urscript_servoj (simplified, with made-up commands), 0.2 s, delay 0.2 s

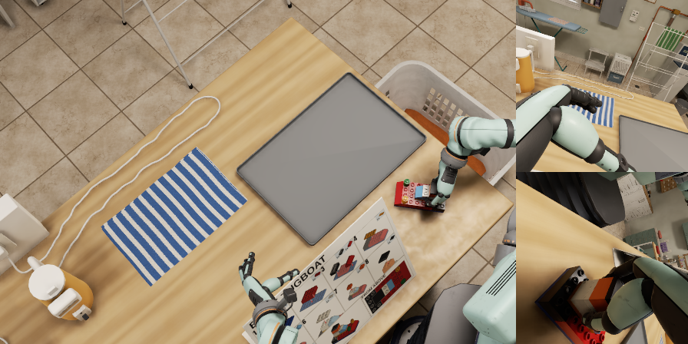R joints -31 67 37 135 137 -88 -61, 268 -342 49, 34 5 -94, -14 99 0, 29, tips 12 18 105, 17 59 106, 4 60 105. L joints 97 62 -51 94 119 -66 99, 547 43 362, -15 -84 -53, -98 6 19, 81, tips 13 10 103, 18 -89 104, 3 -90 105. Torso joints 223. Base. Camera 355 363 1701, 20 -35 -92, -94 -34 -8
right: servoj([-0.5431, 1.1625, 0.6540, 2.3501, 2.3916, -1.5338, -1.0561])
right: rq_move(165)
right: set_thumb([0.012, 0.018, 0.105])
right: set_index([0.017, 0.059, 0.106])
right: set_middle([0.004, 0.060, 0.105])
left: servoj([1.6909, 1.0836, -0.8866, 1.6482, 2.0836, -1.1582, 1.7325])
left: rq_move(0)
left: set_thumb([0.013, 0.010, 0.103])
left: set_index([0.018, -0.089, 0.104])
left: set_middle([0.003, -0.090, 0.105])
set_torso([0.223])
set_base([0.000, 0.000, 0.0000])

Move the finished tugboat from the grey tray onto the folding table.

right: servoj([-0.5481, 1.1691, 0.6708, 2.3526, 2.4046, -1.5372, -1.0491])
right: rq_move(139)
right: set_thumb([0.012, 0.012, 0.105])
right: set_index([0.018, 0.066, 0.106])
right: set_middle([0.004, 0.067, 0.105])
left: set_middle([0.003, -0.089, 0.105])
set_base([0.000, 0.000, -0.0001])
